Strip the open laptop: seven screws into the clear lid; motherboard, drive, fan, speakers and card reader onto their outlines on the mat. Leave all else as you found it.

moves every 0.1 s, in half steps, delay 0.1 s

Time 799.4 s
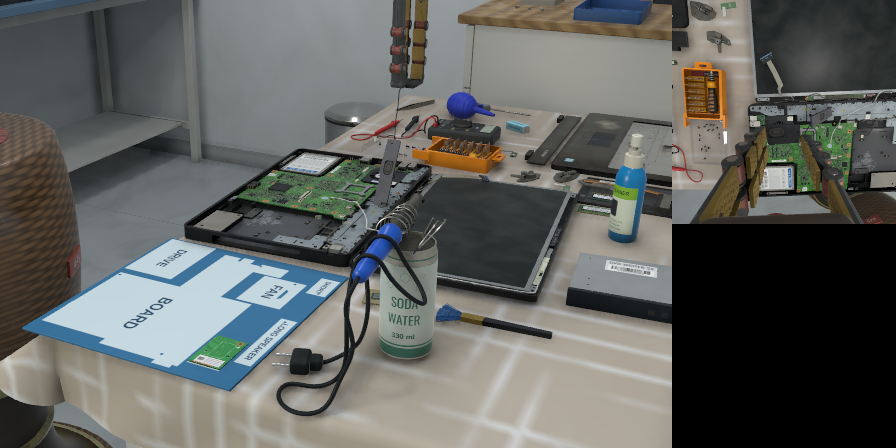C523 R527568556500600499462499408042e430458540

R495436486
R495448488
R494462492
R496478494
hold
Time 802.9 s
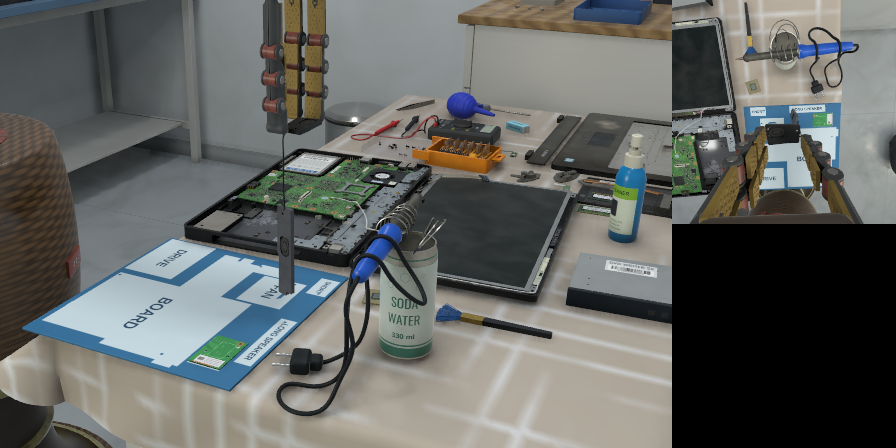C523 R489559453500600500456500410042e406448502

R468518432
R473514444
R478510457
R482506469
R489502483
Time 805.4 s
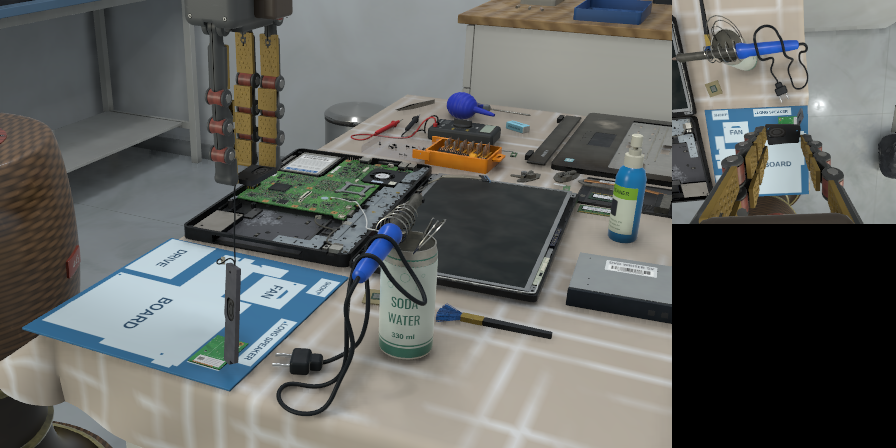C523 R480564434500600499456499410042e406450494

hold
hold
hold
hold
hold
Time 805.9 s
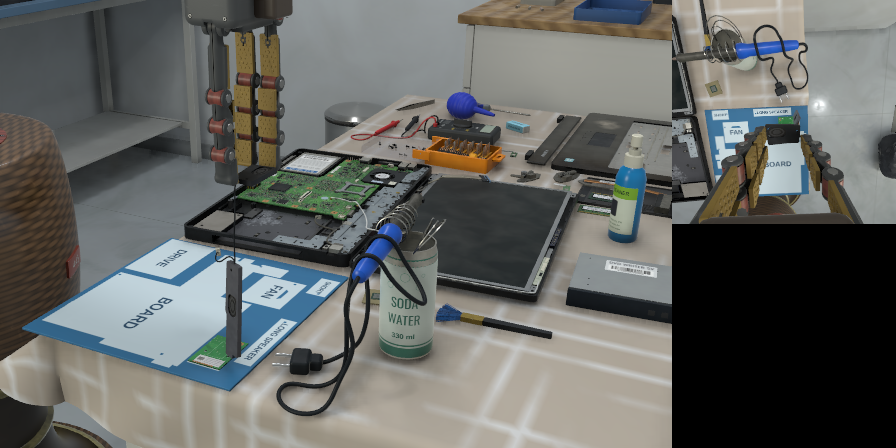C523 R480564434500600499456499410042e406450494

hold
hold
hold
hold
hold
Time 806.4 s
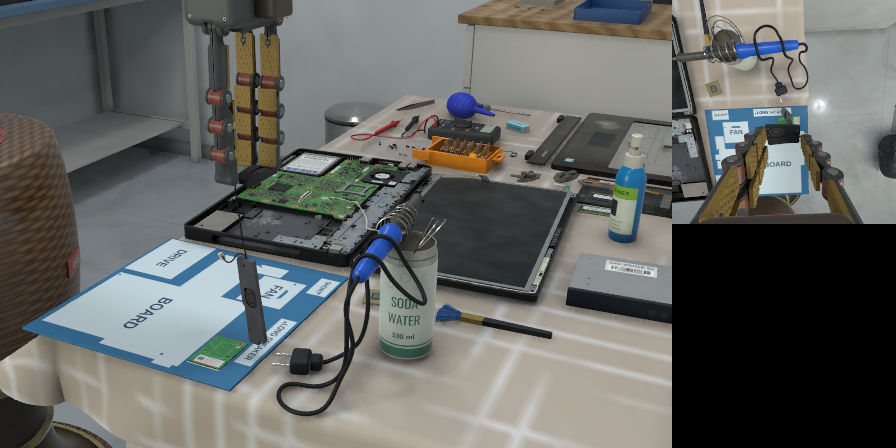C523 R480564434500600499456499410042e406450494

hold
hold
hold
hold
hold
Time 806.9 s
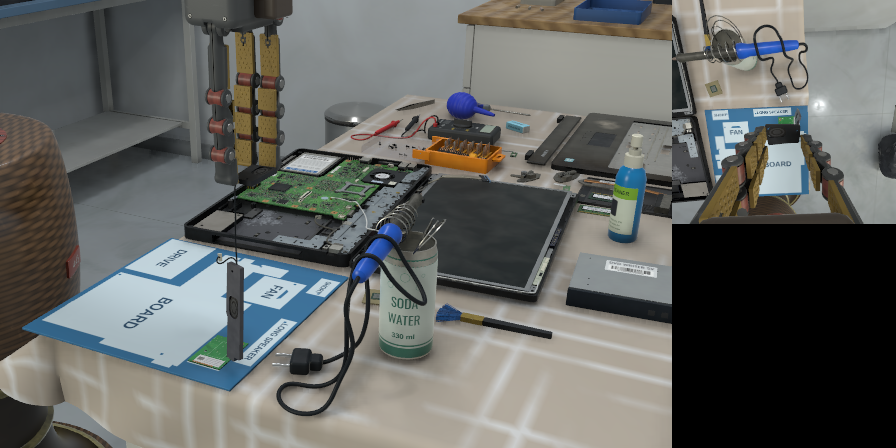C523 R480564434500600499456499410042e406450494

hold
hold
hold
hold
hold
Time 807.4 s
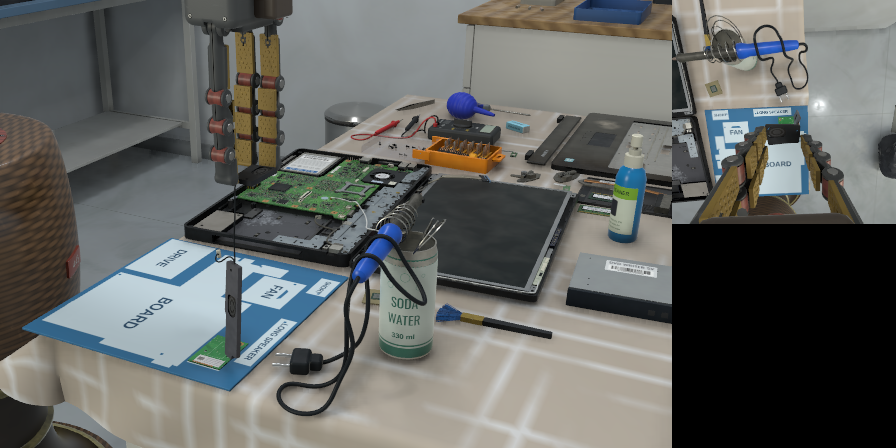C523 R480564434500600499456499410042e406450494

hold
hold
hold
hold
hold
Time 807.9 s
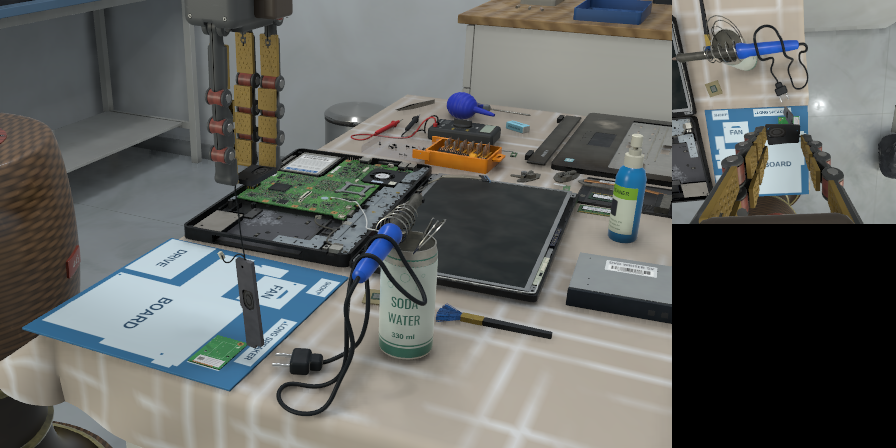C523 R480564434500600499456499410042e406450494

hold
hold
hold
hold
hold
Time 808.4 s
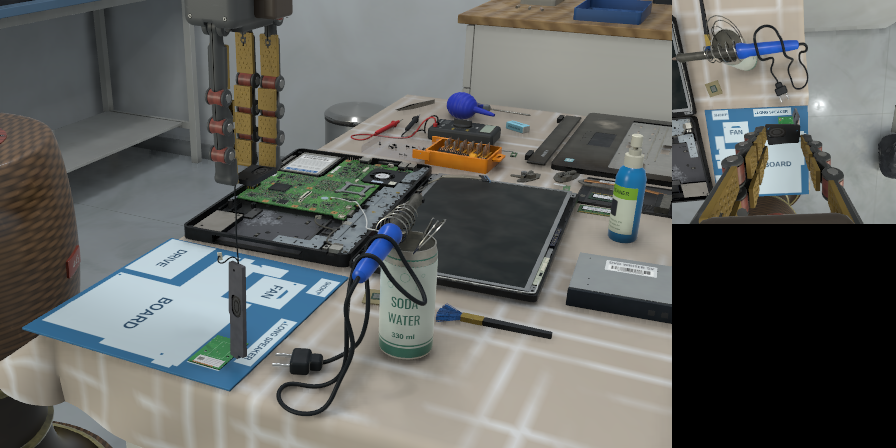C523 R480564434500600499456499410042e406450494

hold
hold
hold
hold
hold
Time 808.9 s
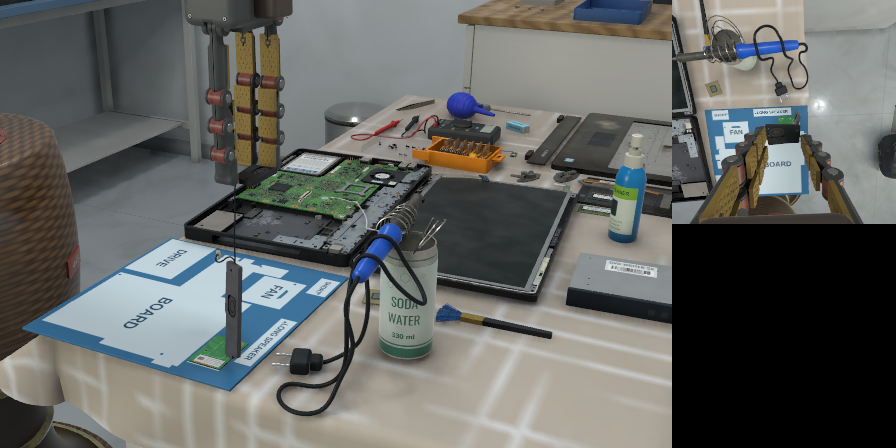C523 R480564434500600499456499410042e406450494

hold
hold
hold
hold
hold
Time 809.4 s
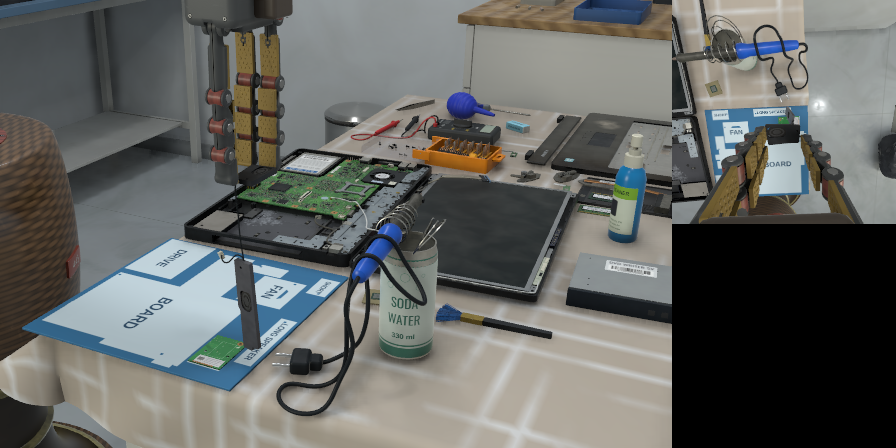C523 R480564434500600499456499410042e406450494

hold
hold
hold
hold
hold
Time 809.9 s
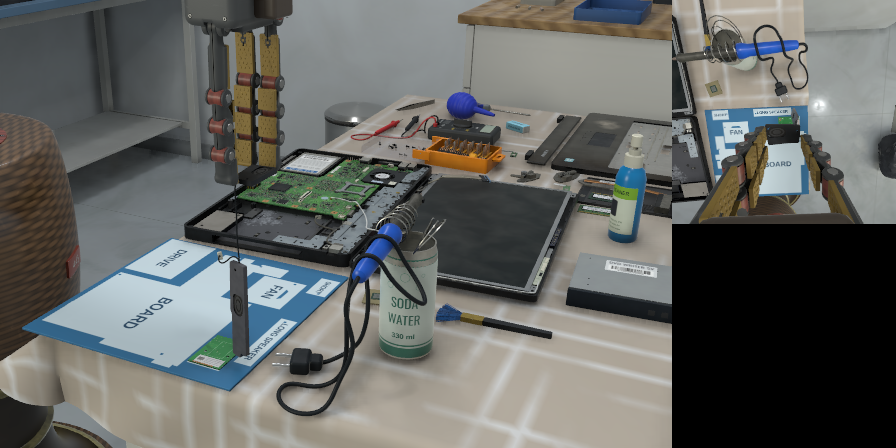C523 R480564434500600499456499410042e406450494

hold
hold
hold
hold
hold
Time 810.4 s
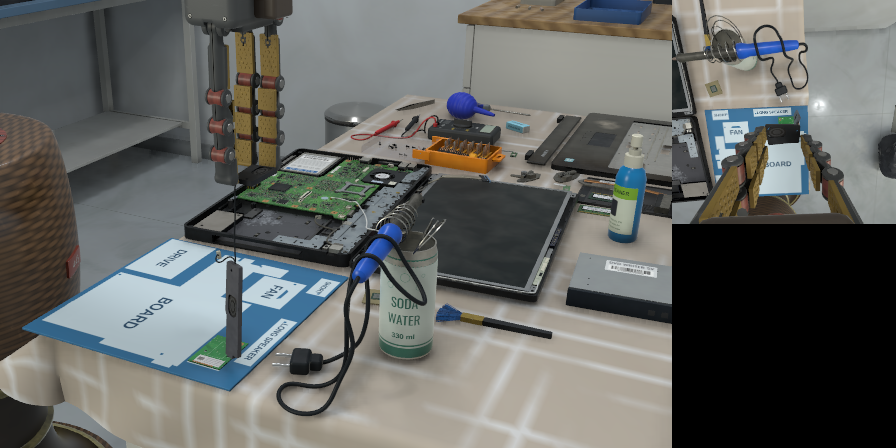C523 R480564434500600499456499410042e406450494

hold
hold
hold
hold
hold
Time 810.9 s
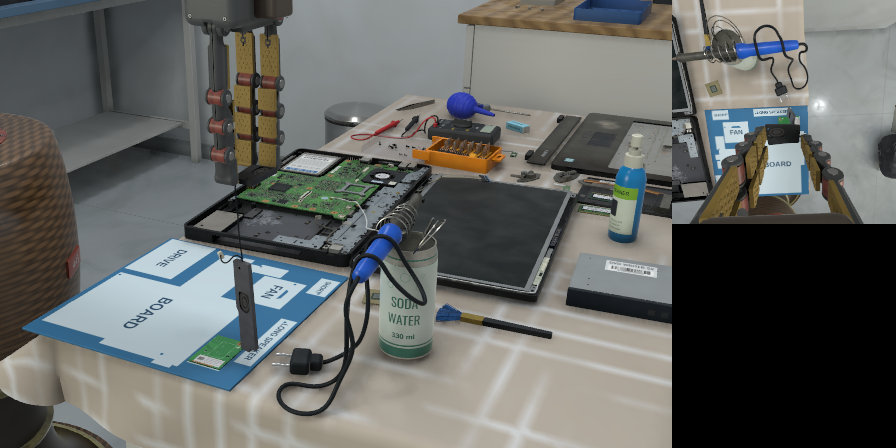C523 R480564434500600499456499410042e406450494

hold
hold
hold
hold
hold
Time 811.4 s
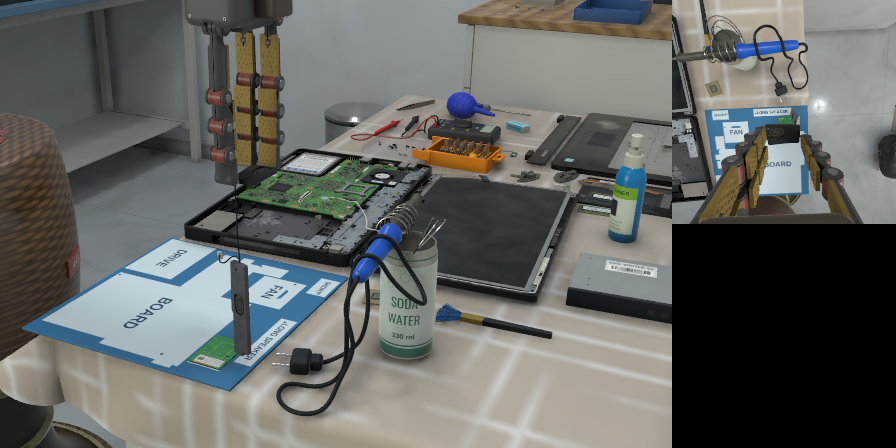C523 R480564434500600499456499410042e406450494

hold
hold
hold
hold
hold
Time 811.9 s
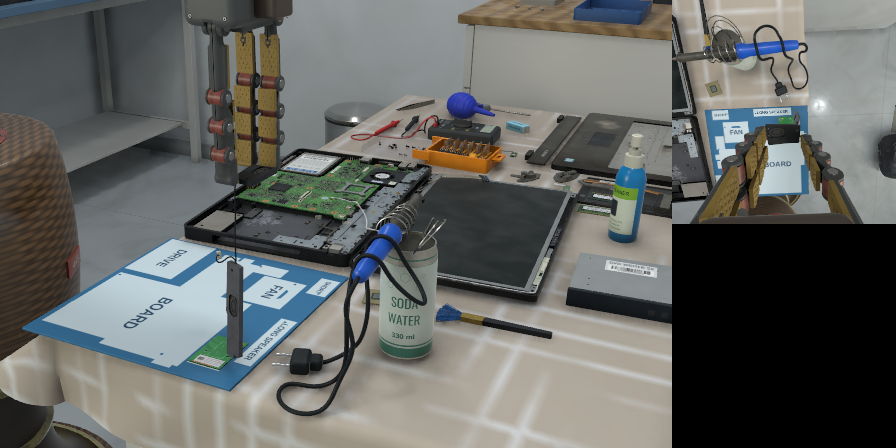C523 R480564434500600499456499410042e406450494

hold
hold
hold
hold
hold
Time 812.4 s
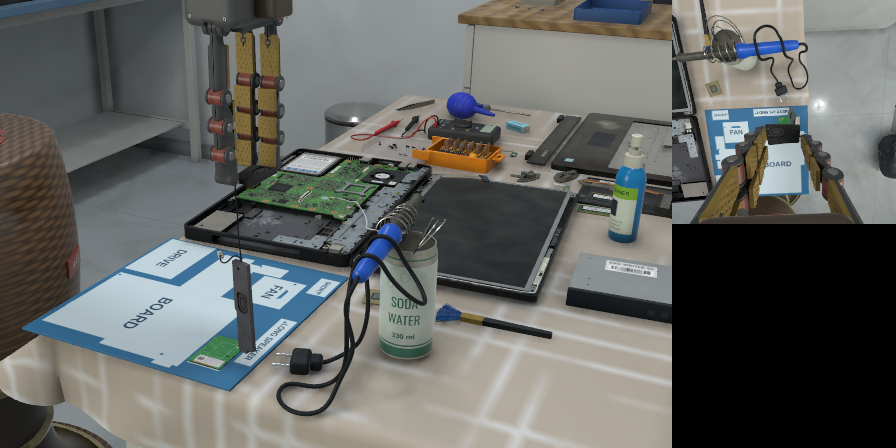C523 R480564434500600499456499410042e406450494

hold
hold
hold
hold
hold
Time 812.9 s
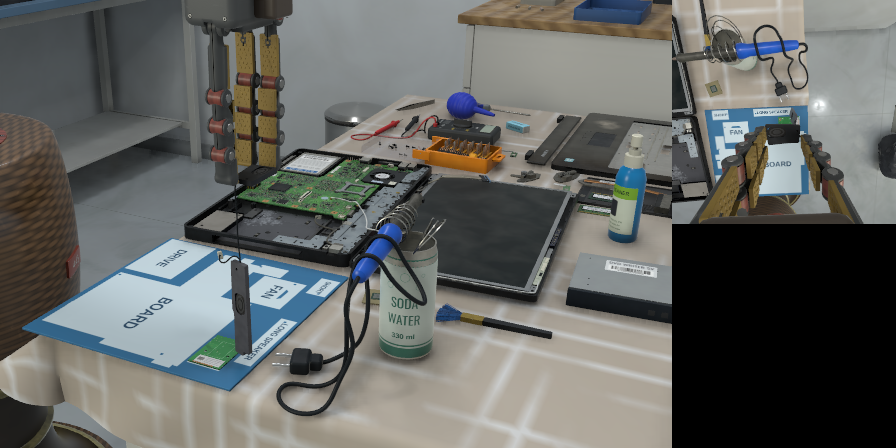C523 R480564434500600499456499410042e406450494

hold
hold
hold
hold
R502518508
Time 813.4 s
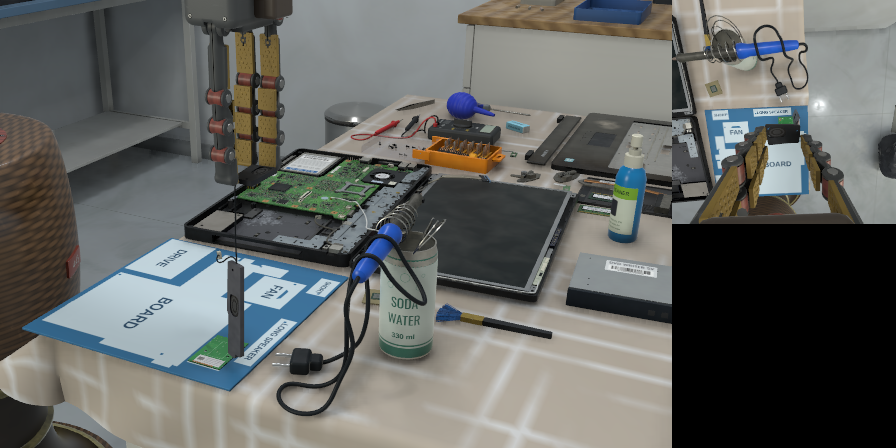C523 R480564434500600499456499410042e406450494

R505538516
R514542533
R521524547
R523516557
R521520557
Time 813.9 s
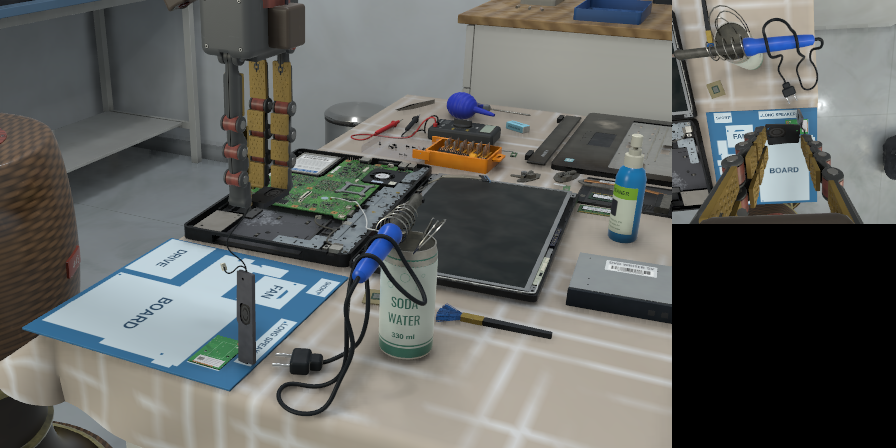C523 R483572439500600499456499410042e409452495

R521528551
R521534547
R518540543
R516544541
R512550535
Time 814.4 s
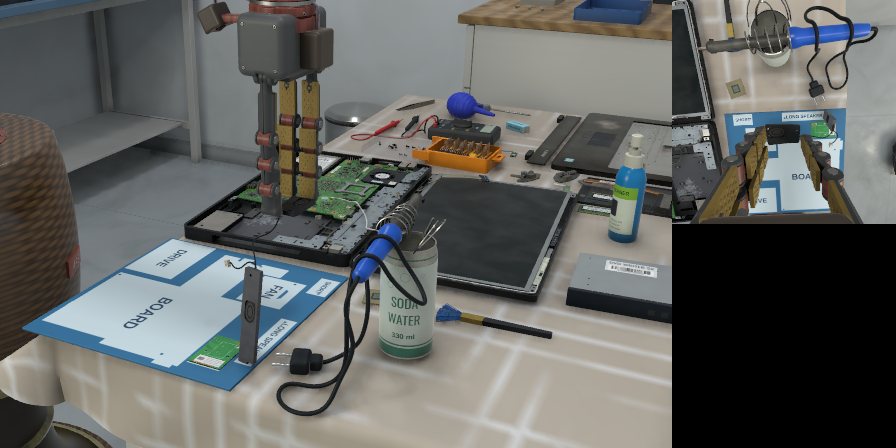C523 R490581453500600499456499410042e415455498

R508552531
R507554526
R507554526
R506552532
R508546536
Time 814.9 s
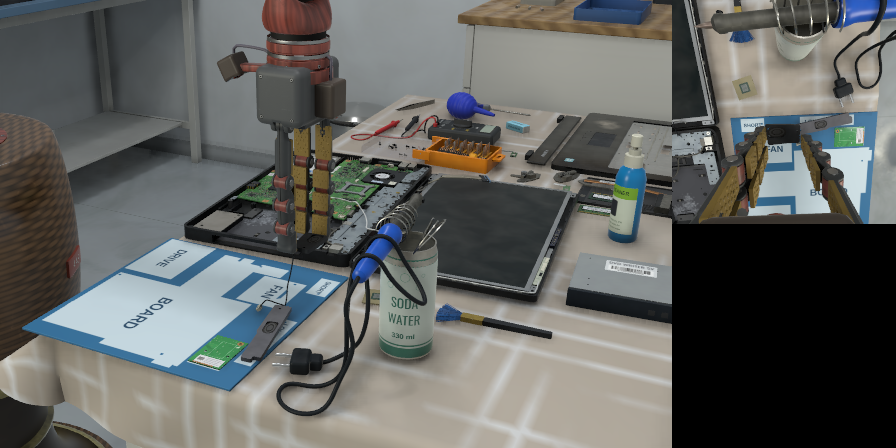C523 R492594459500600499456499410042e420459498

R508538540
R506534540
R508528536
R508522533
R505512520
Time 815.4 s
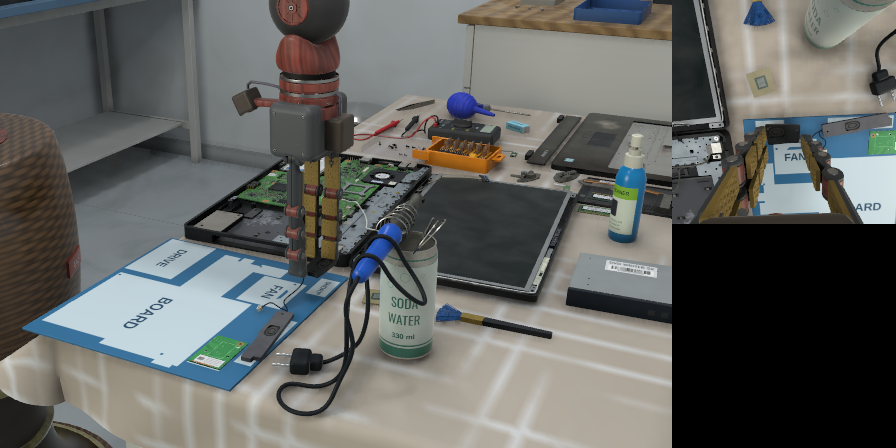C523 R495606469500600499456499410042e426464501

R499502510
hold
hold
hold
R502508506
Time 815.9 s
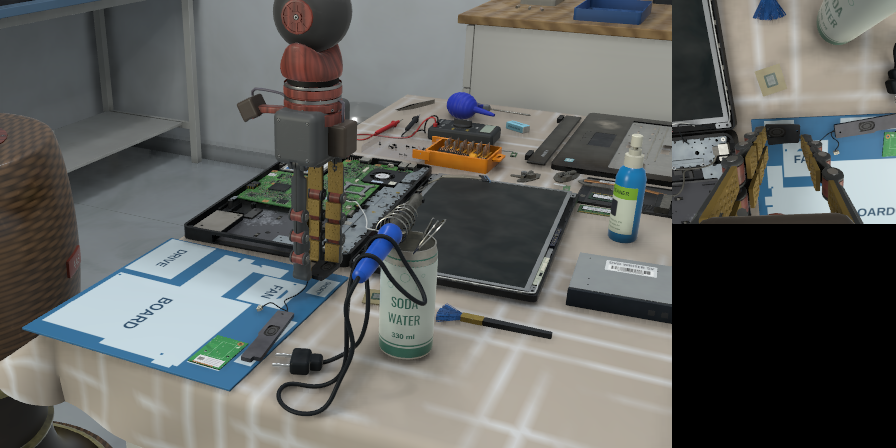C523 R496607471500600499456500410042e427464501

R501520512
R501526510
R500520506
R498508502
hold
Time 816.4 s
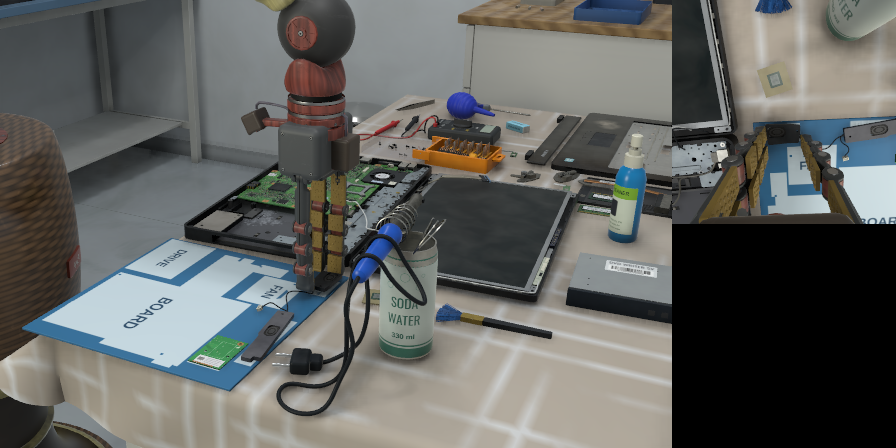C523 R497612473500600499456499410042e429467501

hold
hold
hold
R498498500500500500513
hold
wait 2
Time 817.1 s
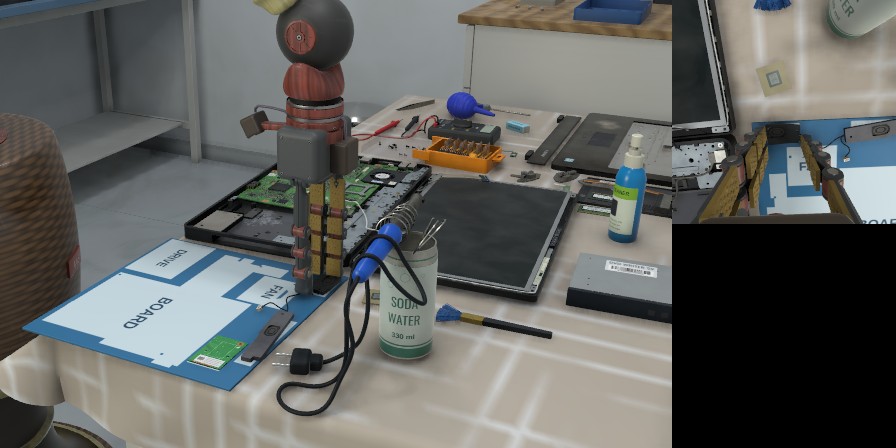C523 R496612472500600499456499410042e429467501

hold
hold
hold
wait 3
R494474492
R491452481
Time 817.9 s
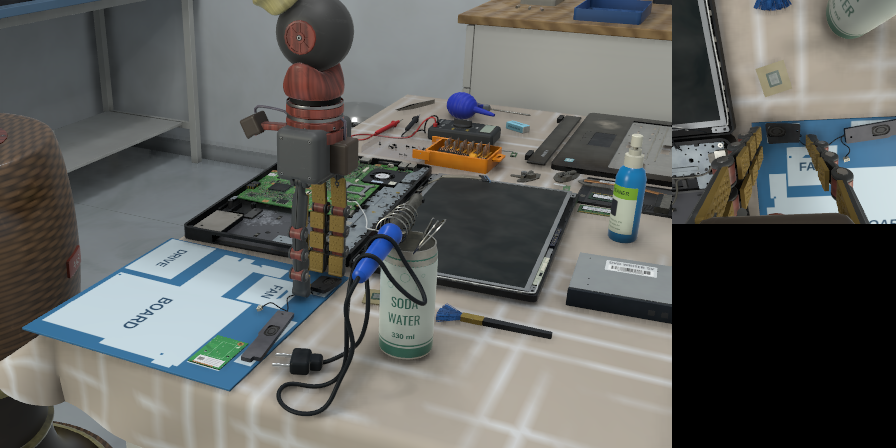C523 R496612472500600499456499410055e429467501

R486442469
R480454467
R485472475
hold
hold
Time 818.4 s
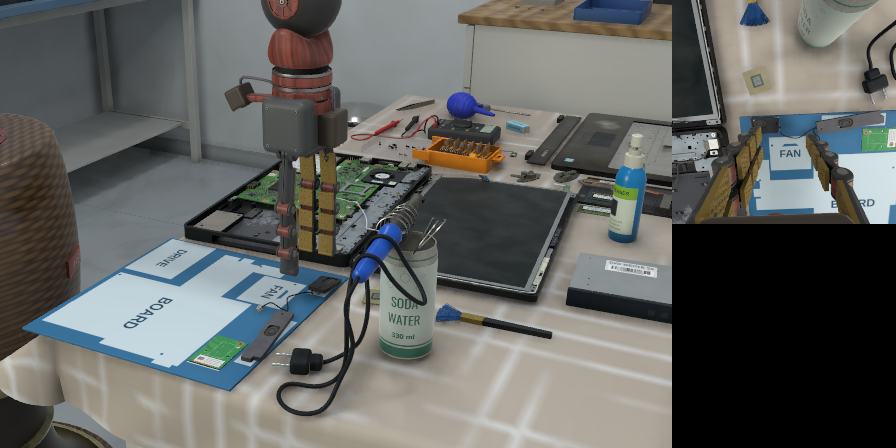C523 R493602466500600500456500410055e423462499

hold
hold
R493498486500532500477
R486500467500564500500
R483504453500590500500
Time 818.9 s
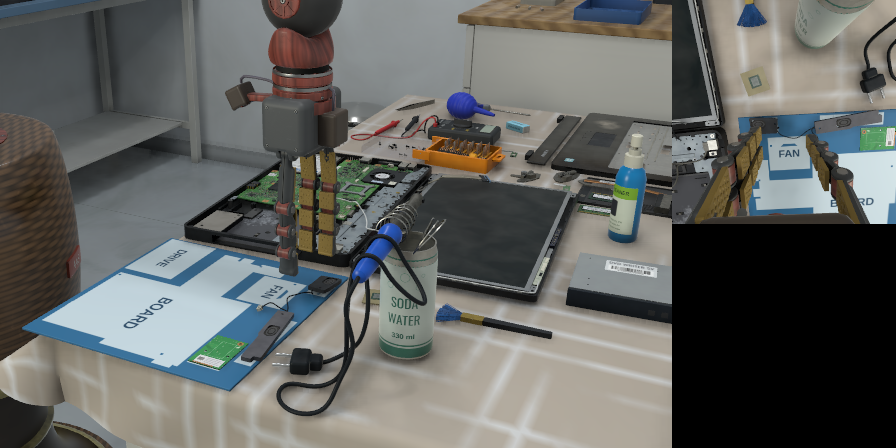C523 R493602465500600499450499413055e423462499

R481508449500600500500
R479510447500606500500
R479508449500606500500
R481506453498600500500
R482508457498590500500
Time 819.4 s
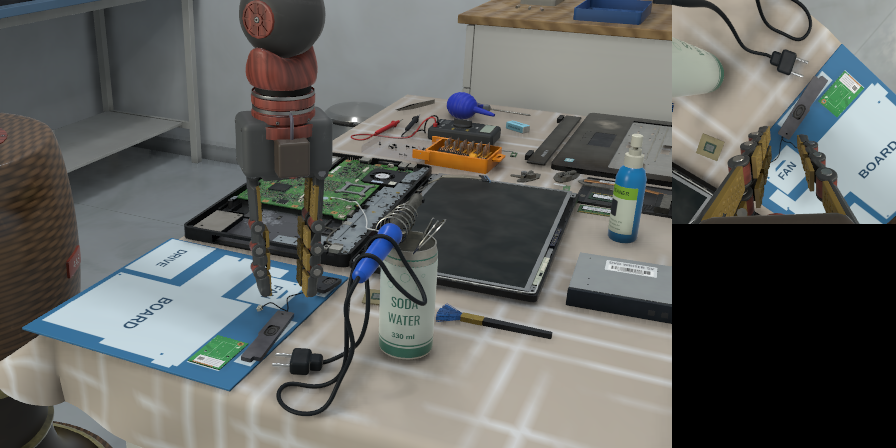C523 R488605452500600501402500482032e423464492

R488516469498564500500
R491524481500538500500
R496528494500516500500
R498526500
R498516502498500500500
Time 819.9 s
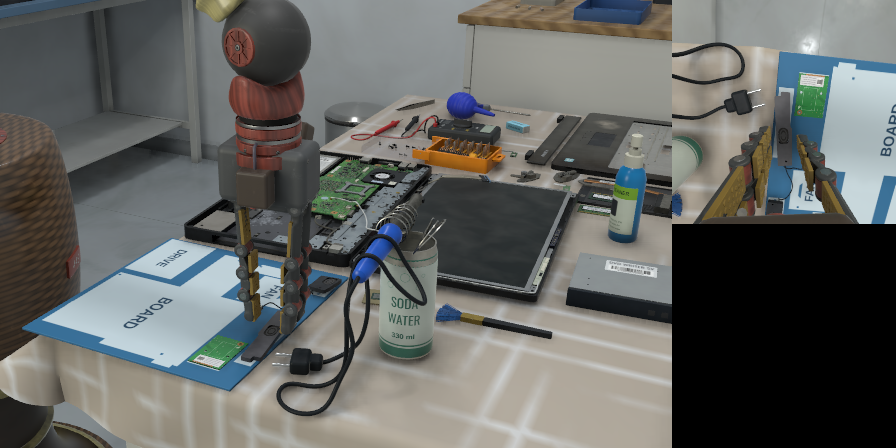C523 R485610445500600501405500531032e424468487

hold
hold
hold
hold
R498496502500500500484
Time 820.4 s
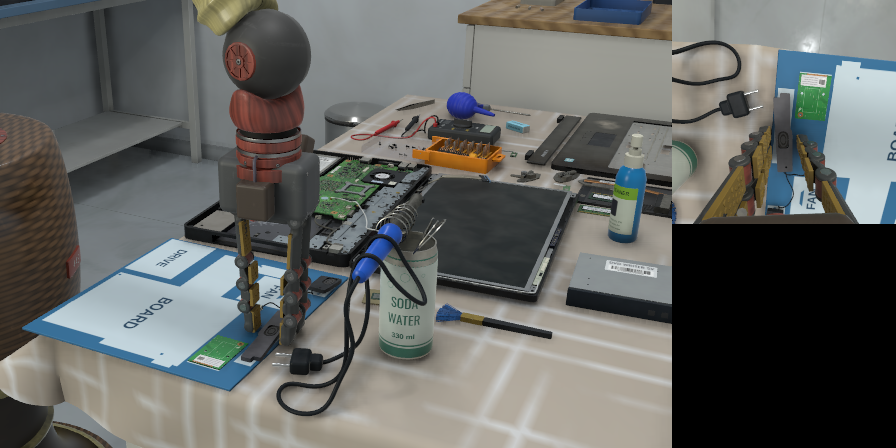C523 R485613445500600500405500531032e424469486

hold
hold
hold
hold
hold
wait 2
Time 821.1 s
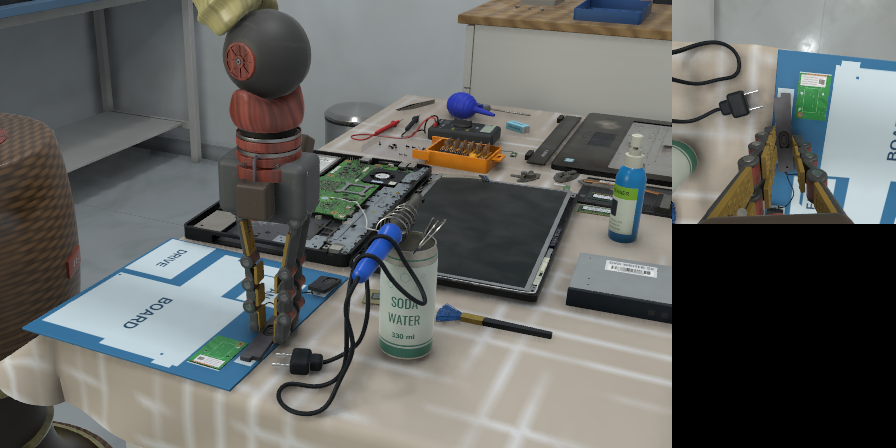C523 R485613445500600500405500531019e424469486

hold
hold
R500496494500516500500
R501496488500528500500
R499496490500524500500
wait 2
